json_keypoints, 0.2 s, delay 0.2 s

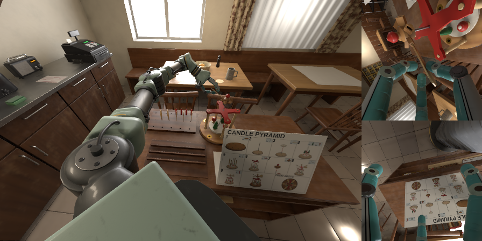R 403 -205 391, 0 0 -100, 0 100 0, 142, tips 0 -82 147, 71 41 147, -71 41 147. L 674 401 286, 44 -66 -61, -58 31 -75, 19, tips 0 18 146, 15 -9 147, -15 -9 146. Base. Head 48 44. Camera 82 62 667, 48 53 -70, 74 -67 0
{"right": {"points": [402.8, -204.6, 511.0, 402.5, -285.7, 391.1, 402.5, -123.6, 391.0], "thumb": [0.0, -81.8, 146.7], "index": [70.7, 40.8, 146.7], "middle": [-70.7, 40.8, 146.7]}, "left": {"points": [621.6, 480.1, 359.3, 662.7, 407.2, 271.2, 685.3, 395.1, 300.2], "thumb": [0.0, 17.7, 146.5], "index": [14.8, -8.7, 146.6], "middle": [-14.6, -8.9, 146.3]}, "base": [0.0, 0.0, 0.000], "head": [0.834, 0.775]}

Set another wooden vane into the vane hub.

{"right": {"points": [402.9, -204.7, 511.1, 402.6, -285.6, 391.0, 402.5, -123.5, 391.1]}, "left": {"points": [580.7, 526.8, 383.0, 616.3, 462.6, 286.1, 640.9, 447.3, 313.4], "thumb": [0.0, 17.6, 146.5], "index": [15.8, -8.7, 146.6], "middle": [-15.6, -8.9, 146.3]}, "base": [0.1, -0.1, 0.000]}
